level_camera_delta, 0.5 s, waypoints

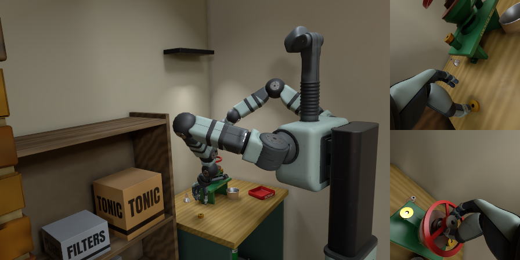R 67 414 1417, 1 100 0, -67 0 75, 24, tips 12 22 104, 20 59 105, 6 57 105, -9 35 49. L 1 561 1224, -1 100 -1, 54 0 -84, 52, tips 12 -7 104, 20 -71 105, 6 -72 105, -8 -34 55. Base. Camera 639, -1 18 98, 100 5 0

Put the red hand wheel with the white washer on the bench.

R563473540500500500485t504531487i497484496m499485493r500501498 L525412572500500500501t500500500i500500500m500500500r500500499 B500500500
